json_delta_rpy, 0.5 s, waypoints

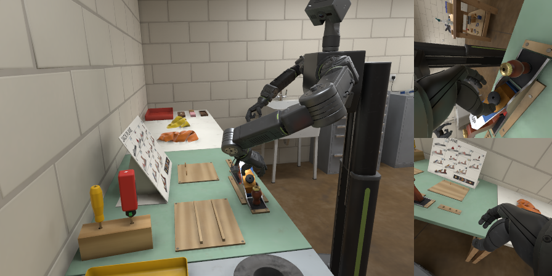R 347 -282 1027, -3 38 -93, 100 9 0, 32, tips 12 17 104, 20 62 105, 5 62 106, -8 34 56, -18 34 49. L 367 273 951, 18 -57 -80, 98 20 8, 44, tips 13 -11 104, 20 -68 105, 5 -68 105, -9 -34 53, -18 -33 48. Base. Camera 381 1232 1357, 15 -95 -27, -99 -14 -3

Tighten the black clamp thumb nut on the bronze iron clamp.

{"right": {"position": {"x": 0.0, "y": -0.1, "z": 0.1}, "rotation": {"roll": -0.5, "pitch": -0.1, "yaw": 0.0}, "grip": 0.41, "thumb": {"thumb_x": -0.7, "thumb_y": -0.2, "thumb_z": 0.0}, "index": {"index_x": 0.0, "index_y": -0.5, "index_z": 0.0}, "middle": {"middle_x": 0.0, "middle_y": -0.1, "middle_z": 0.0}, "ring": {"ring_x": 0.0, "ring_y": 0.0, "ring_z": 0.1}, "little": {"little_x": 0.1, "little_y": 0.6, "little_z": -1.5}}, "left": {"position": {"x": 1.1, "y": 13.7, "z": 19.3}, "rotation": {"roll": 14.4, "pitch": 12.0, "yaw": 18.3}, "thumb": {"thumb_x": 0.1, "thumb_y": 0.5, "thumb_z": 0.4}, "index": {"index_x": 0.0, "index_y": -0.4, "index_z": 0.1}, "middle": {"middle_x": 0.3, "middle_y": -0.5, "middle_z": 0.1}, "ring": {"ring_x": 0.0, "ring_y": 0.0, "ring_z": 0.9}, "little": {"little_x": 0.1, "little_y": 0.0, "little_z": 2.2}}, "base": {"forward": -0.2, "left": -0.3, "turn_left": 0.0}}
